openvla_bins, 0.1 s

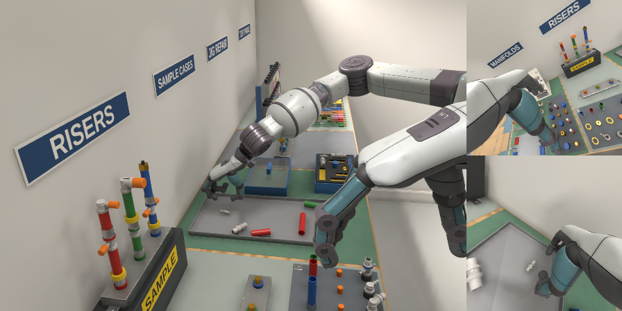R -30 155 1282, 6 90 42, -98 -3 20, 26, tips 24 26 134, 25 91 135, 9 54 93. L 178 98 409, 6 91 42, 100 -2 -9, 119, tips 22 14 152, 30 -130 154, 6 -130 154. Base. Camera 714, -6 -91 -41

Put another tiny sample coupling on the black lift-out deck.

128 128 128 128 128 128 62 128 128 128 128 128 128 128 128 128 128 128 128 128 128 128 255 128 128 128 128 128 128 128 128 128 128 128 128
